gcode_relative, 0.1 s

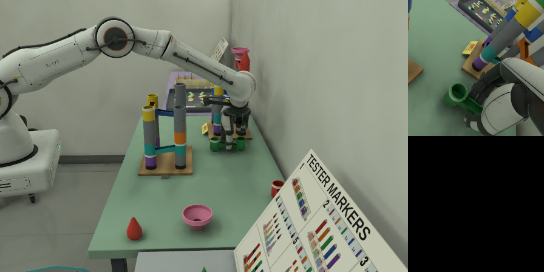R 782 137 29, 0 0 -100, 24 97 0, 28, tips 22 42 177, 33 92 178, 9 91 178, -14 57 94, -30 55 85. Base. Camera 359 -988 556, 26 89 -38, 96 -28 0

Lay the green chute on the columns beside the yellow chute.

G91 G1 X0.0 Y0.0 Z0.0 A0.0 B0.0 C0.0 S19.1
M100 (thumb) -0.9 1.5 0.0
M100 (index) 0.0 -1.5 0.0
M100 (middle) 0.0 -1.5 0.0
